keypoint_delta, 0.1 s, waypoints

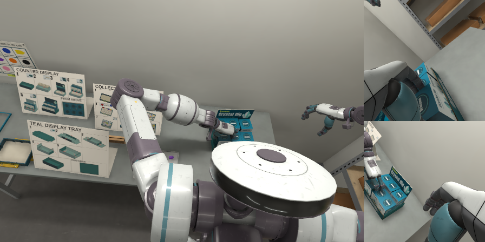R 735 856 631, -1 100 0, -43 0 90, 84, tips 22 6 153, 29 110 155, 6 110 155. L 367 1149 717, 13 98 18, -99 14 -5, 74, tips 21 -9 153, 29 -104 154, 6 -104 155. Base. Camera 1269, 8 81 58, 100 -9 0

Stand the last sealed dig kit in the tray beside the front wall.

R500500501502500496498500504t500500500i501501500m500500500 L502495501491499500500501501t500501500i500498500m500498500 B500499500
